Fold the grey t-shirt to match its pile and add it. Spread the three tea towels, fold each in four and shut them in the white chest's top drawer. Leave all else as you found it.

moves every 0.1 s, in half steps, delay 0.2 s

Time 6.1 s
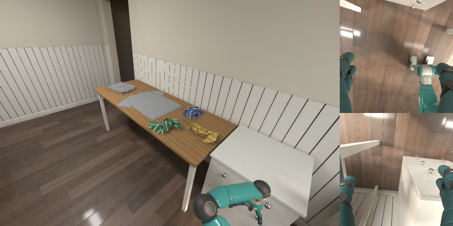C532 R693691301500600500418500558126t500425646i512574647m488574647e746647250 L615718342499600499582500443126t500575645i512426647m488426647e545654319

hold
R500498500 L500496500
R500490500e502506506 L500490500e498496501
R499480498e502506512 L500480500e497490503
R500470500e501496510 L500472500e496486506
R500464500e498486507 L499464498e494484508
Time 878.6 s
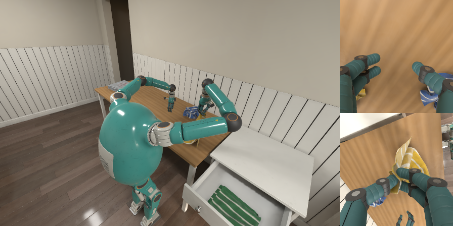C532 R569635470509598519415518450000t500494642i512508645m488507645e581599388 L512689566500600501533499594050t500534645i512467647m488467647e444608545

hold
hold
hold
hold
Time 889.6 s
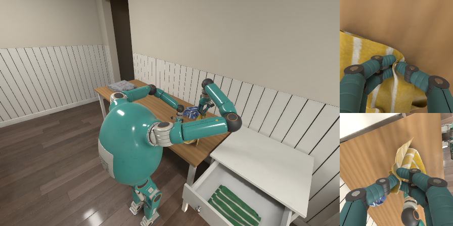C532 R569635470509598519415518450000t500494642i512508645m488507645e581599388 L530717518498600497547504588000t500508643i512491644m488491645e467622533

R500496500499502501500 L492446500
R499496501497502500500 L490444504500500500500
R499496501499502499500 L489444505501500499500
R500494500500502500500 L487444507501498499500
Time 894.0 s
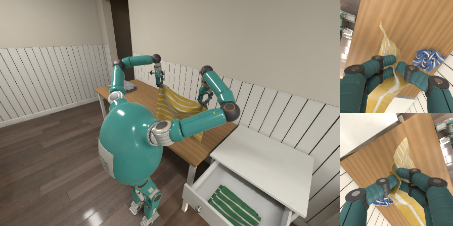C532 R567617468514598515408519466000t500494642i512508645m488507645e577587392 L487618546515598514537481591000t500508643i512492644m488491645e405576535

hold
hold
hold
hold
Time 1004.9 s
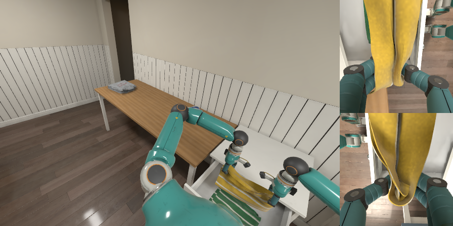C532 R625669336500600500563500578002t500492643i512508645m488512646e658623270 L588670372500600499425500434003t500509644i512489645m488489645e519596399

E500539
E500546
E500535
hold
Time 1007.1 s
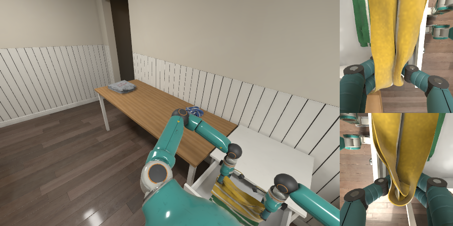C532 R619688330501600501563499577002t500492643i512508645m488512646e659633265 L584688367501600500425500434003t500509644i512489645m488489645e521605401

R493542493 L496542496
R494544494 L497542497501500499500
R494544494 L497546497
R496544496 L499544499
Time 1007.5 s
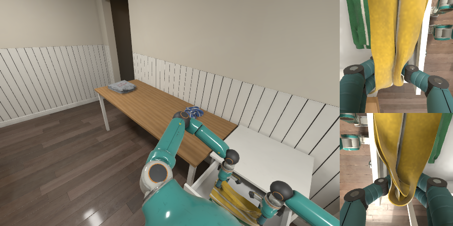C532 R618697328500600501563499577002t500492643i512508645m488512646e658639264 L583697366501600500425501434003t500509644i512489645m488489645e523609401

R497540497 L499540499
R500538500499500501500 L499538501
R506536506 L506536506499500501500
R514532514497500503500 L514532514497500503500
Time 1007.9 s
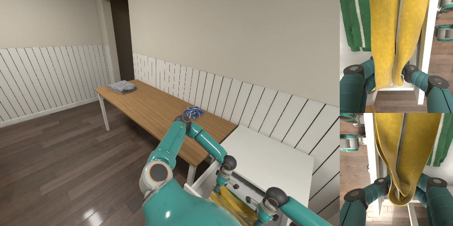C532 R617705328500600501563499577002t500492643i512508645m488512646e657643264 L583705366501600500425501434003t500509644i512489645m488489645e524614401

R524528522497500503500 L521528522496500504500
R528522526497500503500 L524524525
R526520527497500503500 L524520525497500503500
R526516527497500503500 L525514526497500503500
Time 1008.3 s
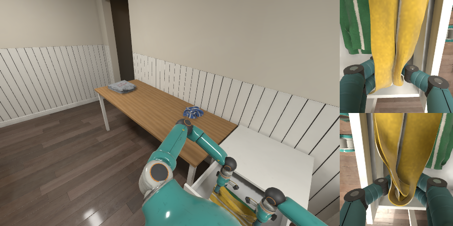C532 R621713332498600498563503577002t500492643i512508645m488512646e656647266 L587713370498600498425497434003t500509644i512489645m488489645e527620400

R528514529497500503500 L525514526497500503500
R526510527497500503500 L524510525497500503500
R524506525497500503500 L522508523
R518502519 L518504519499502501500
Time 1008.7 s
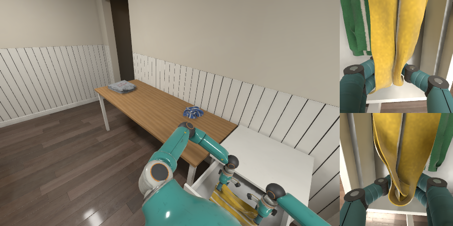C532 R627716338496600495563506577002t500492643i512508645m488512646e654647270 L592716376496600495425494434003t500509644i512489645m488489645e531624398

R515502513 L512502513
R507500507500500500500
R503500503
R500500500e503492503
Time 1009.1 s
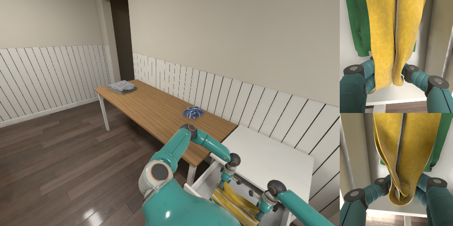C532 R630716341495600494563508577002t500492643i512508645m488512646e653647272 L595716378495600495424493435003t500509644i512489645m488489645e532625398

hold
hold
hold
L499500501499498501500
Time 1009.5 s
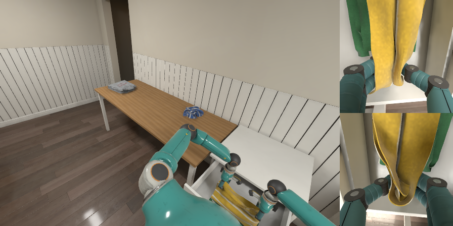C532 R630716341495600495563508577002t500492643i512508645m488512646e653646273 L595716378495600495424493435003t500509644i512489645m488489645e532625398

R500500497
L500500500500500500500
R499500499
R499500499
hold
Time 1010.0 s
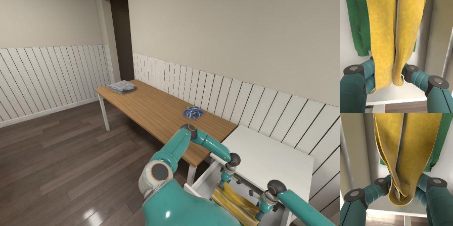C532 R630716341495600495563508577002t500492643i512508645m488512646e653646272 L595716378495600494425492435003t500509644i512489645m488489645e532625398

hold
hold
R496494496 L496494496
R492490491501500499500 L492490491501500499500
R488486487503498497500 L488486487503500497500
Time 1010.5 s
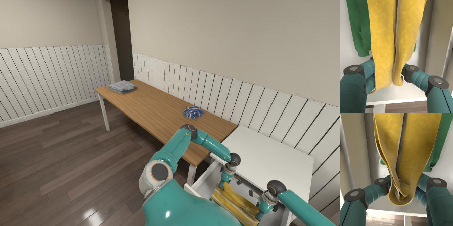C532 R630716341495600495563508577002t500492643i512508645m488512646e653646272 L595716378495600494425492435003t500509644i512489645m488489645e532625398

R486488483504500496500 L483488483504500496500
R485490481504500496500 L482490481504500496500e490478504
R482494481504500496500 L481494483504500496500
R483498483 L483496483504500496500
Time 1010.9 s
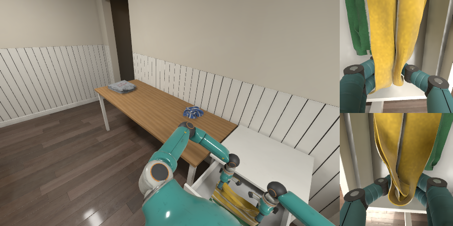C532 R626713337497600498563504578002t500492643i512508645m488512646e655645269 L591713375498600497424496435003t500509644i512489645m488489645e530621399

R483502483503500497500 L483502483
R485510484 L485510484503500500500
R486518486 L486518486
R493524493499500501500 L493524493499500501500
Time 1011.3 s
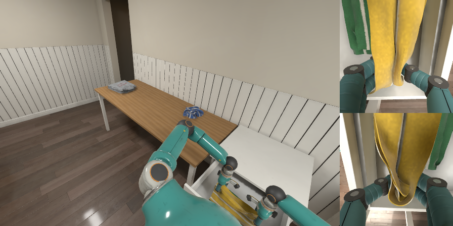C532 R623714334500600500563500578002t500492643i512508645m488512646e656646266 L588714371500600500424500434003t500509644i512489645m488489645e528620400

R503524503497500503500 L500524503497500503500
R510524510497500503500 L508524511497500503500
R512522513497500503500 L514522514497500503500
R515518513496500504500 L514518514496500504500
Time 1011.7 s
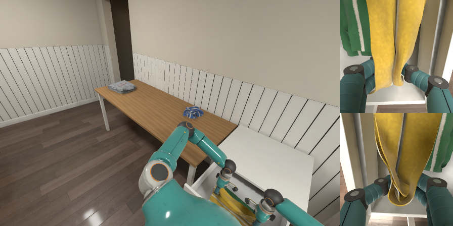C532 R623719334498600498563503578002t500492643i512508645m488512646e655649266 L588719371498600499424498435003t500509644i512489645m488489645e529624399

R517514514 L514516514
R517512517497500503500 L515512516497500503500
R518512519497500503500 L517510517497500503500
R518510519497500503500 L517508517496500501500
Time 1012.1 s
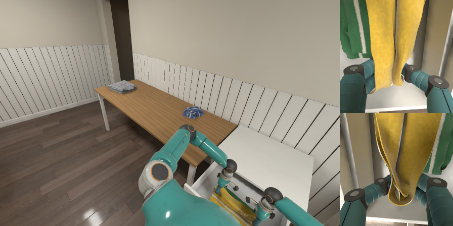C532 R626723337495600496563506577002t500492643i512508645m488512646e653650269 L591723374495600496425494435003t500509644i512489645m488489645e532627398

R515506516 L515508516
R512502513499498501500 L511504514499500501500
R510502510 L508502509
R506500506500500500500 L504500504
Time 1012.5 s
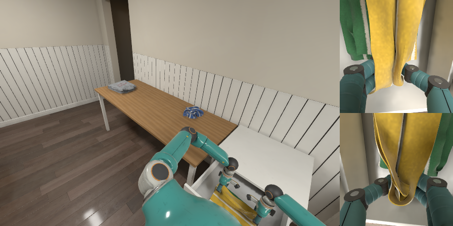C532 R629724340494600494563509577002t500492643i512508645m488512646e652651272 L594724377494600494425492435003t500509644i512489645m488489645e533629397

R501500501 L501500501
hold
hold
hold
hold
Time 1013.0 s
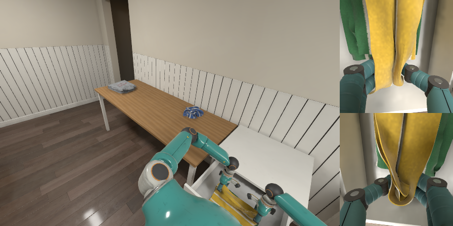C532 R630724341494600494562509578002t500492643i512508645m488512646e651651273 L595724378494600494425491435003t500509644i512489645m488489645e534630396

L499500499
L497500497
hold
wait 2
R504494504 L501492501
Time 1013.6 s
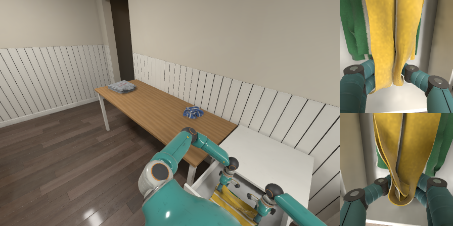C532 R630724341494600494562509578002t500492643i512508645m488512646e651651273 L594724378494600494425492435003t500509644i512489645m488489645e534630397

R507488507 L504486504
R511482512 L507482507
R512482513 L508482509
R515482516 L510484510
R517486517 L510488510
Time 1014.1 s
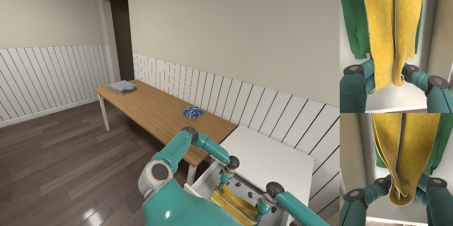C532 R632721343494600494562509578002t500492643i512508645m488512646e651649274 L595721379494600494425491435003t500509644i512489645m488489645e534628397

R518492519 L511492512499500501500
R518498519 L512496513
R519504520499502501500 L514504514
R521508522 L515508516499500501500
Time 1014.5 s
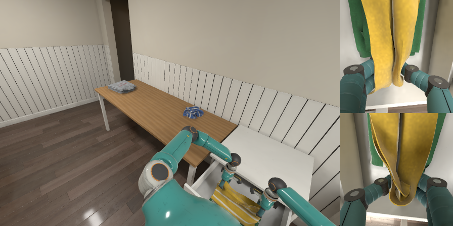C532 R636719347494600494562509578002t500492643i512508645m488512646e650648277 L598719381494600493425491435003t500509644i512489645m488489645e535628396

R521510522 L515510516
R519510520500498500500 L515512516
R519512517499500501500 L512514516499500501500
R517516517499500501500 L514516514
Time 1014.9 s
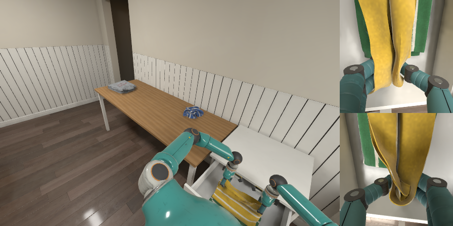C532 R639721351493599493563510577002t500492643i512508645m488512646e648648281 L601720384493599492425490435003t500509644i512489645m488489645e537630394

R515520516499500501500 L514520514499500501500
R512522513499500501500 L514522514500500503500
R511522512499500501500 L512522513500500503500
R511520509 L510520510499500501500
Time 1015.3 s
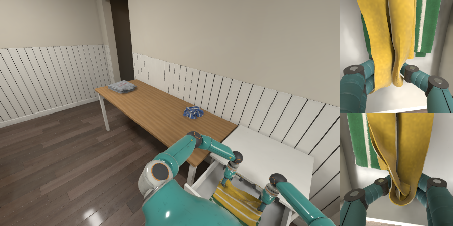C532 R643725355491599491563512577002t500492643i512508645m488512646e644650287 L604725388491599491425488435003t500509644i512489645m488489645e542635391

R507516507499500501500 L507516507
R504512504 L506512506
R503506503 L503508503
hold
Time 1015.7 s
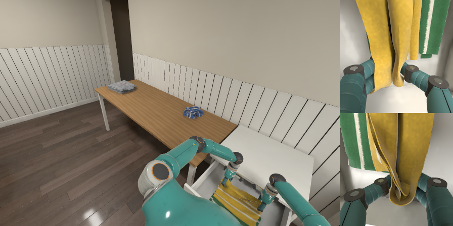C532 R645729356490599490562514577002t500492643i512508645m488512646e640651291 L606728390490599490425486435003t500509644i512489645m488489645e545639388

hold
hold
hold
R497492497 L497490500
R493482493500500497500 L496482496
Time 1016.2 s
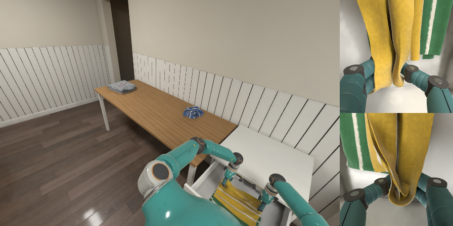C532 R645729357490599490562514577002t500492643i512508645m488512646e640651291 L606729390490599491425486435003t500509644i512489645m488489645e545639388

R490474490e524484479 L494472494501500499500
R488470487503500497500e527482477 L492470491
R485468484503500497500 L487466490503500497500
R483464483503500497500 L488464487
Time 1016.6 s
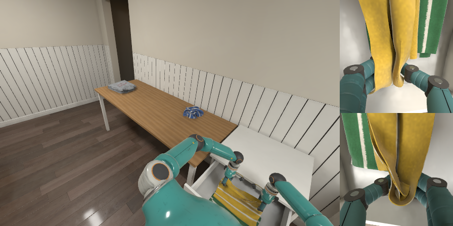C532 R643724355492599491563512577002t500492643i512508645m488512646e645649287 L605724389491599491425487435003t500509644i512489645m488489645e542635391

R481470480503500497500 L486470486503502497500
R481472480503500497500 L486472486502502496500
R479472478503500497500 L483472483502500496500e478466515
R478474477503500497500 L482472481504500496500
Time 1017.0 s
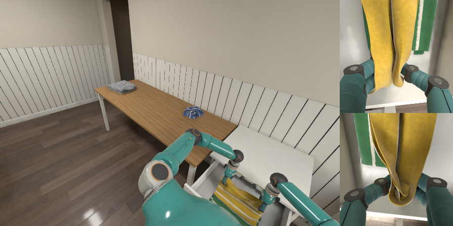C532 R639717351495600494563508577002t500492643i512508645m488512646e650646280 L602717386494600494424491435003t500509644i512489645m488489645e537629395

R475474474504500496500 L481472480504500496500
R474476473504500496500 L479476478503500497500
R472478471503500497500 L476478478503500497500
R472482471503500497500 L476482475503500497500
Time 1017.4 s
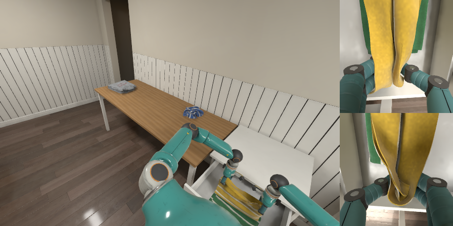C532 R634712345498600497563504577002t500492643i512508645m488512646e653644274 L598711382497600497424495435003t500509644i512489645m488489645e533622397

R472488471503500497500 L476486475503500497500
R471492473503500497500 L476492475503500497500
R471496470 L475498474
R470500468e507496485 L472500474
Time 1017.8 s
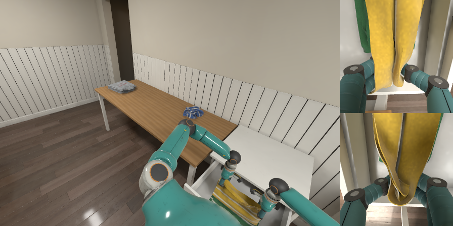C532 R628709339500600500563500577002t500492643i512508645m488512646e655643269 L593708376500600499424499435003t500509644i512489645m488489645e529618399

R467502465 L472500471
R465502467 L471500470
R468502467 L471500470
R471502470 L472502471
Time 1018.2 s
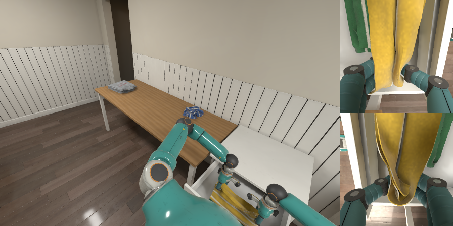C532 R622709333500600500563500577002t500492643i512508645m488512646e657643267 L588708371500600499424499435003t500509644i512489645m488489645e527617400

R475504474 L478504477
R481508480 L482508481
R486516486 L488516487
R490524490 L489524491
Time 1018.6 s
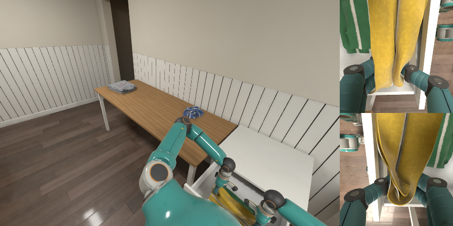C532 R616710326500600500563500577002t500492643i512508645m488512646e657645263 L582709365500600499424499435003t500509644i512489645m488489645e525617401

R494526494 L492526494
R497520497 L497522497e509506497
R499512499 Le509500497
L500502500
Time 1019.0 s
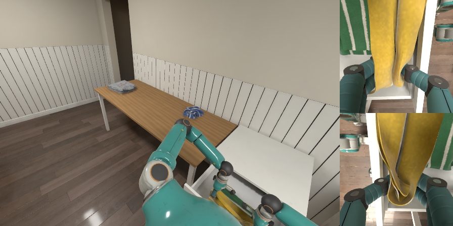C532 R614714325500600500563500577002t500492643i512508645m488512646e656647263 L580714364500600499424499435003t500509644i512489645m488489645e525619401

hold
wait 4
R503498500 L500500500
hold
hold
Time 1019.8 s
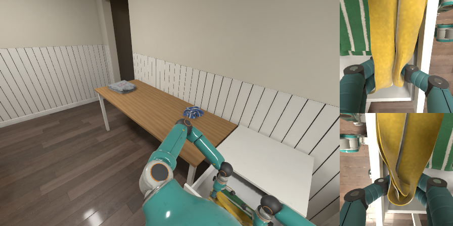C532 R614715325500600500563500577002t500492643i512508645m488512646e656648263 L580715363500600499424499435003t500509644i512489645m488489645e526619401

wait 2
R497500497 L499500499
R494500494 L494500494 B503500500
R490500490 L489500491 B507500500
R486502488 L486502488501498501500 B510500499
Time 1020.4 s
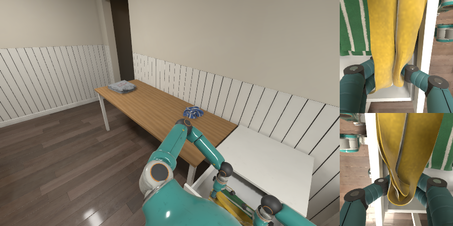C532 R614715324500600500563500577002t500492643i512508645m488512646e657648263 L580715363500600499424499435003t500509644i512489645m488489645e526619401

R485502487 L483502486 B512500499
R482500484500498500500 L482500481500500500500 B513500499
R483500483 L482500484 B512500499
R486500486 L485500487 B511500499
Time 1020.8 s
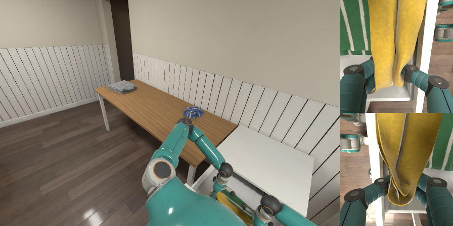C532 R614715325500600500563500577002t500492643i512508645m488512646e660649265 L580715363499600500424499434003t500509644i512489645m488489645e529619405

R489500488 L489500488 B508500499
R493500493 L493500493 B504500500
hold
hold
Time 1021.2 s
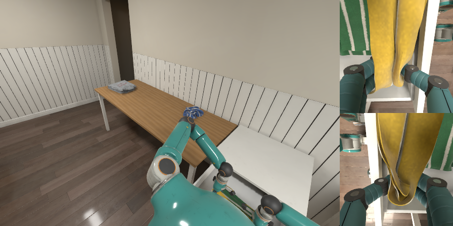C532 R614715325500600500563500578002t500492643i512508645m488512646e662650267 L580715364500600499424499435003t500509644i512489645m488489645e531619407

hold
hold
L501500501
hold
